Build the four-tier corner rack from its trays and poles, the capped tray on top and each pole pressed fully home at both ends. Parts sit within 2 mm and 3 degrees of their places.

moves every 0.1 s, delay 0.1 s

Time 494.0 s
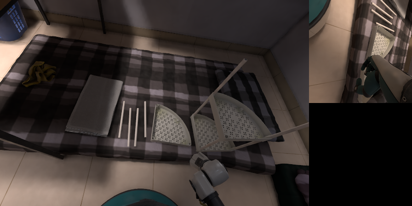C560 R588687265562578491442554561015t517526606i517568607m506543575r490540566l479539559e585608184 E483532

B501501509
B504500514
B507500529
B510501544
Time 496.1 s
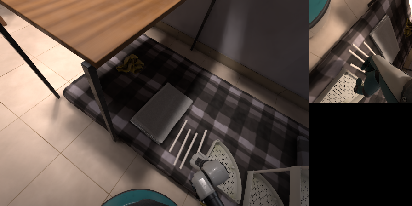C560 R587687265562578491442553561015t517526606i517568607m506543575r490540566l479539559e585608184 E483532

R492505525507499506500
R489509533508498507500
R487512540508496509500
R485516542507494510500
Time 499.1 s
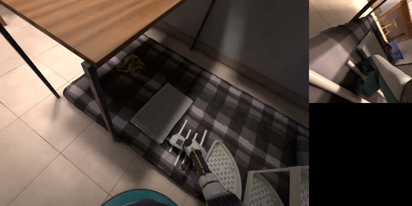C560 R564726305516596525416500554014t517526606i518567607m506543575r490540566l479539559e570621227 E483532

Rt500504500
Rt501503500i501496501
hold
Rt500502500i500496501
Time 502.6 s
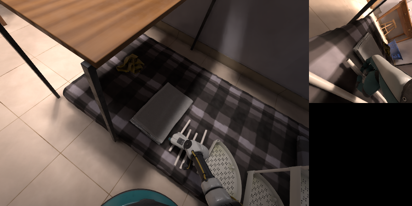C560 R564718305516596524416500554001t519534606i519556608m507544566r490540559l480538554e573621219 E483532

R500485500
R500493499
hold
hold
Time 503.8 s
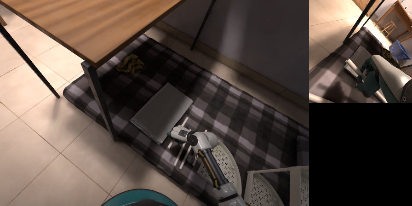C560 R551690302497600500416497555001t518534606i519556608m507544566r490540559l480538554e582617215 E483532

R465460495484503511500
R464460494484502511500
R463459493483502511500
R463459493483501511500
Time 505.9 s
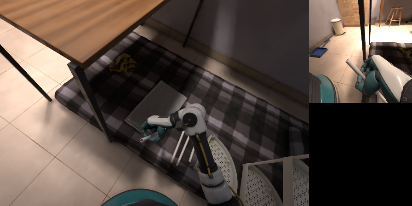C560 R513646288467577445419507559001t518534606i519556608m507544566r490540559l480538554e569621225 E483532

B494506448
B493506441
B493507435
B492507429
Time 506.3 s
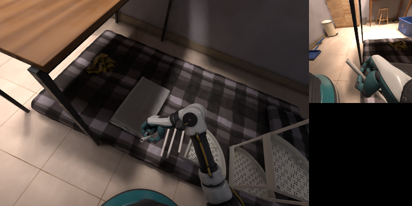C560 R513646288467576445419507559001t518534606i519556608m507544566r490540559l480538554e569621225 E483532

B491508424
B490508421
B490509417
B490509416
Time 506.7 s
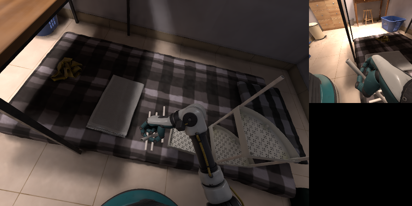C560 R513646288466576445419507559001t518534606i519556608m507544566r490540559l480538554e569621225 E483532

B491509415
B491509415
B490509416
B490508418
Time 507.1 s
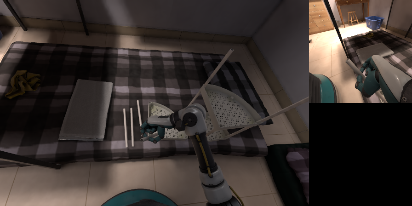C560 R513646288466576445419507559001t518534606i519556608m507544566r490540559l480538554e569621225 E483532

B491508420
B491508423
R499499500 B491508428
B492507434
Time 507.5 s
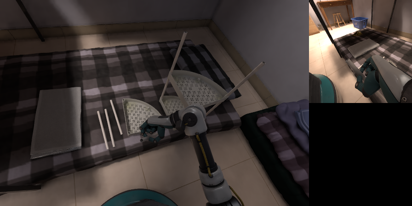C560 R513646288466576445419507559001t518534606i519556608m507544566r490540559l480538554e569621225 E483532

B493506440
B494505446
B495505453
B496504461
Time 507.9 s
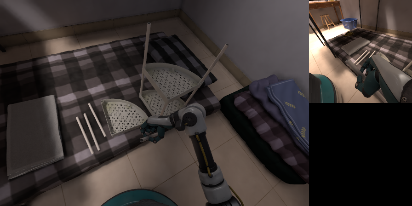C560 R512646288466576445419507559001t518534606i519556608m507544566r490540559l480538554e569621226 E483532

B496503469
B497502479
B498501487
hold
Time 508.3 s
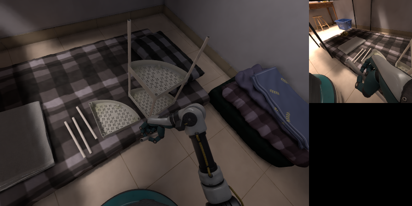C560 R513646288466576445419507559001t518534606i519556608m507544566r490540559l480538554e569621226 E483532

hold
hold
R497488500500503500500
R494476503500506499500
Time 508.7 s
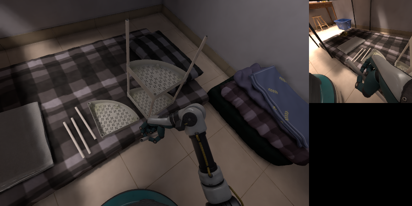C560 R512645288466576445420507560001t518534606i519556608m507544566r490540559l480538554e569621225 E483532

R496465512501509497500
R499458523504511496500
R503455531506513495500
R504453535508514495500
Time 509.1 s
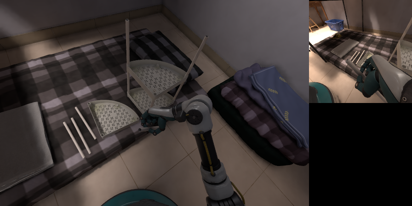C560 R512630297462580454431508572001t518534606i519556608m507544566r490540559l480538554e570620232 E483532

R505453536508515496500
R505454536508515497500
R504454536508515499500
R502454536508514501500
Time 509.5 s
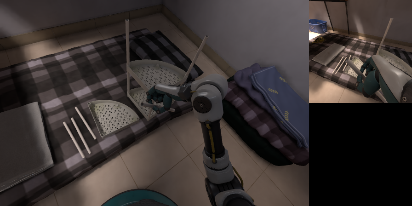C560 R514611313458586472448502585001t518534606i519556608m507544566r490540559l480538554e568617245 E483532

R499454536507514504500
R494456536505514506500
R484462535501512510500
R473470533498510513500
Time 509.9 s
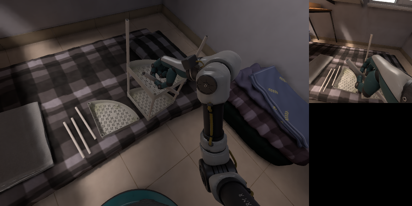C560 R511594329447583487465493593001t518534606i519556608m507544566r490540559l480538554e561612258 E483532

R468487525495505513500
R468504515494501511500
R478516506496500508500
R489519501
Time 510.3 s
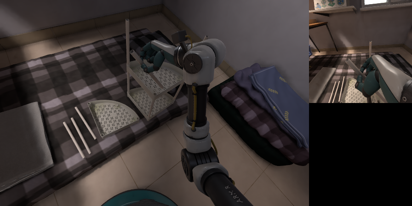C560 R499593337433573483470495595001t518534606i519556608m507544566r490540559l480538554e548612260 E483532

R497513499500500501500
hold
hold
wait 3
R500498499
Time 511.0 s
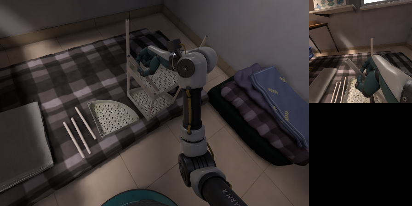C560 R498597337433572483470494595001t518534606i519556608m507544566r490540559l480538554e548613258 E483532

hold
R500498498
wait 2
R499503499
R498507499499501501500
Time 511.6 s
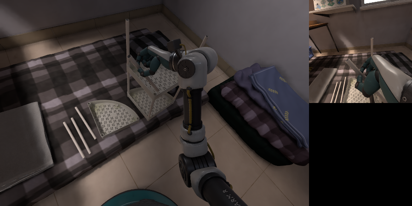C560 R499597337433572483470494595001t518534606i519556608m507544566r490540559l480538554e548613258 E483532

R497509499
R497507499
R498506499
R499506499
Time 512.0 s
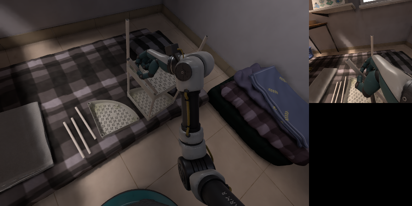C560 R498601337432571483471495596001t518534606i519556608m507544566r490540559l480538554e547615256 E483532

R500505499
R500503499
R498501499
R496500499
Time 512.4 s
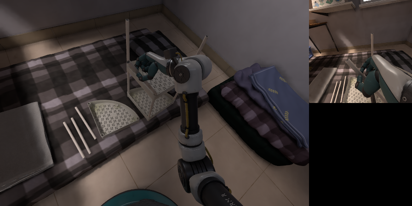C560 R498603336432571483471495596001t518534606i519556608m507544566r490540559l480538554e547615255 E483532

R495499498
hold
R503496500499500504500
R510494502498500508500
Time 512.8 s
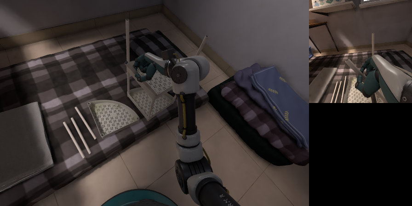C560 R496604336432571483471495596001t518534606i519556608m507544566r490540559l480538554e547615254 E483532

R516493503498500510500
R517492503498500511500
R518492504497500512500
R519493504497500512500
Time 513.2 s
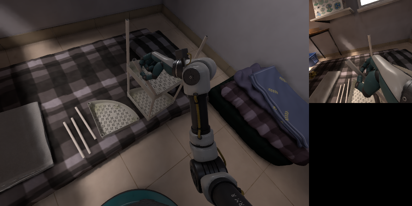C560 R502601338422560481472494596001t518534606i519556608m507544566r490540559l480538554e564613254 E483532

R520494504497500512500
R519495504497500512500
R518495505497500511500
R516497504497500510500
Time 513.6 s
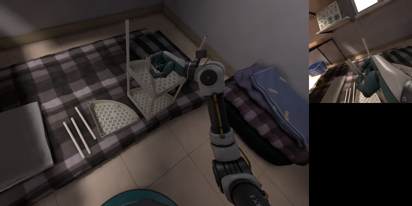C560 R510599340413545479473493596001t518534606i519556608m507544566r490540559l480538554e578609253 E483532

R515498503498500509500
R514498503498500508500
R513498503498500507500
R511499502498500506500
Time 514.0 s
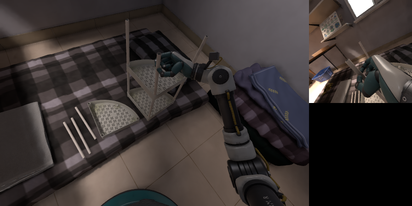C560 R516598341408533477474493596001t518534606i519556608m507544566r490540559l480538554e586605252 E483532

R508499501499500505500
R505499500
R502499500500500501500
hold
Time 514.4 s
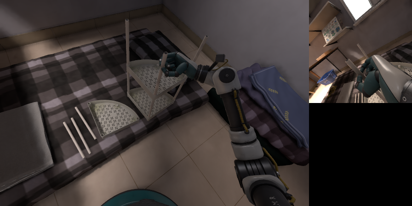C560 R519598342407527477474493596001t518534606i519556608m507544566r490540559l480538554e588604252 E483532

R500498499
hold
hold
R499501499
R499503499
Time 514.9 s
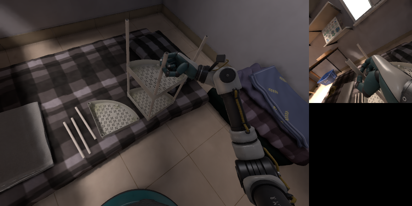C560 R519598342406527477474493596001t518534606i519556608m507544566r490540559l480538554e588604252 E483532

R499505499
R499506499
R499507499
R500507499
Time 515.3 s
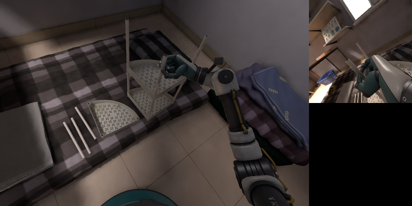C560 R519602342407527477474493596001t518534606i519556608m507544566r490540559l480538554e587605251 E483532

R500506499
R500506499
R500506499
R500505499
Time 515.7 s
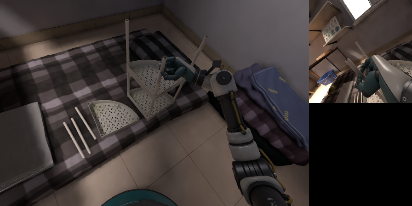C560 R519603343406526477474492596001t520534606i519556608m507544566r490540559l480538554e587605252 E483532

R500503499
R500501499
R500500499
hold
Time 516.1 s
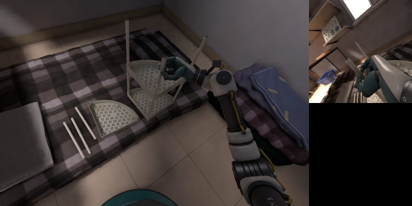C560 R519603342407527477474493596001t519534606i519556608m507544566r490540559l480538554e587605251 E483532

hold
Rt500508496i502489494l499500500
Rt501500500i500499500l500500501
Rt500498500i499502500l501500500
Rt500496500i499503499l501500500
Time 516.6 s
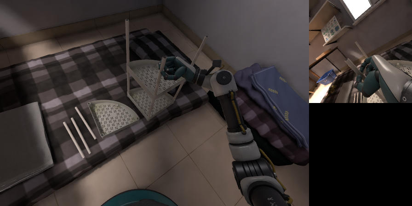C560 R519603342407527477474493596003t520533606i519558609m507544566r490540559l479538554e587605251 E483532

Rt498489500i499511499m500500502r500500502l500500501
Rt497486500i498516498m500500505r500500503l500500503
Rt497493500i498510499m500500506r500500504
Rt499500500i499503500m500500505r500501503l500501503
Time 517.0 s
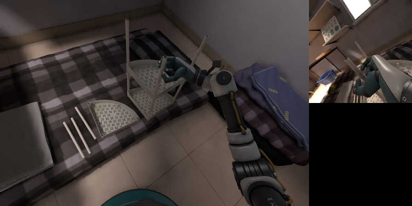C560 R519603342407527477474493596022t517520606i517572607m507543571r491540562l479538557e587605251 E483532

Rr500501503l500501503
Rt500502500m500500502r500500502l500500501
Rr499500502l500500501
hold
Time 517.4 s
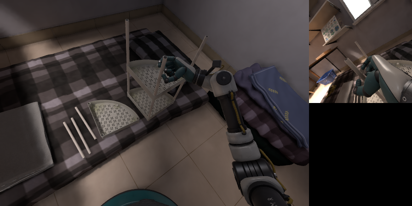C560 R519603342407527477474493596019t517523606i517571608m507543574r490540565l479539559e587605251 E483532

Rr500500501
hold
R504498501
R512498503
